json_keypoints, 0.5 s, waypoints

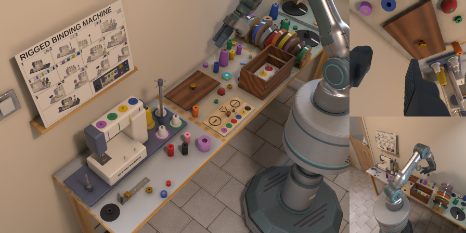R 601 167 195, 2 64 -77, -86 40 31, 50. Base. Camera -584 1154 1341, 57 -36 -74, -53 -85 0
{"arm": {"points": [599.1, 90.7, 287.3, 631.1, 153.3, 184.0, 570.7, 181.2, 205.9]}, "base": [0.0, 0.0, 0.000]}

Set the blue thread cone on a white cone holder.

{"arm": {"points": [599.1, 89.5, 287.6, 631.1, 152.1, 184.2, 570.7, 180.0, 206.2]}, "base": [22.8, -79.5, -0.001]}
